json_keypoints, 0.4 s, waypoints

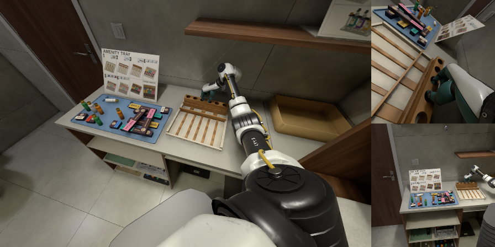R 550 -502 72, 2 1 -100, 77 63 2, 6, tips 16 32 124, 16 61 125, 6 45 63, -10 43 56, -21 39 53. Base. Head -32 47. Camera 83 -48 579, 55 -36 -76, -52 -85 2
{"arm": {"points": [546.8, -503.6, 192.4, 539.6, -510.5, 72.1, 559.6, -494.1, 72.7], "thumb": [15.8, 32.1, 123.7], "index": [15.6, 60.8, 125.4], "middle": [6.4, 44.9, 62.8], "ring": [-10.1, 43.4, 55.6], "little": [-21.0, 39.3, 53.1]}, "base": [0.0, 0.0, 0.000], "head": [-0.551, 0.815]}

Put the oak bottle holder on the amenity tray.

{"arm": {"points": [546.0, -503.0, 184.3, 541.1, -508.1, 64.1, 556.6, -495.4, 64.6], "thumb": [17.1, 50.4, 117.7], "index": [19.3, 41.5, 117.8], "middle": [6.3, 44.4, 63.1], "ring": [-10.4, 42.8, 55.5], "little": [-20.4, 39.3, 53.5]}}
